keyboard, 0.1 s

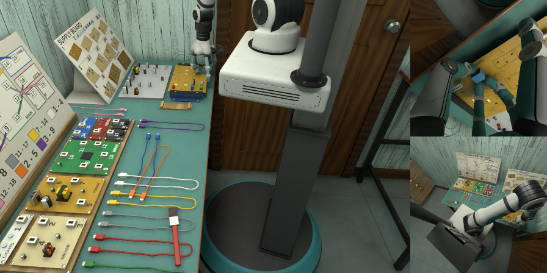R -3 635 1284, 0 100 0, -100 0 5, 23, tips 0 -20 146, 91 -29 145, 10 16 145, -10 16 146, -92 -30 144. Base. Camera 1461, 1 62 78, 100 -1 0

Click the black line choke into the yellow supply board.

> r6 z3 index 4 -1 -3 little -4 -1 -2
